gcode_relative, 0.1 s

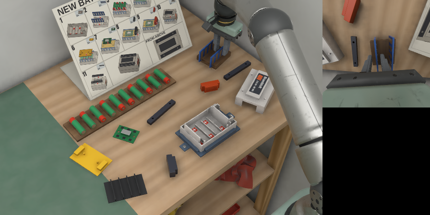R 662 -292 51, 0 0 -100, 98 20 0, 24. Base. Camera -104 582 1065, 51 -41 -75, -63 -78 0

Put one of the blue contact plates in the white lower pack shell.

G91 G1 X0.0 Y0.0 Z0.0 A0.0 B0.0 C0.0 S0.0
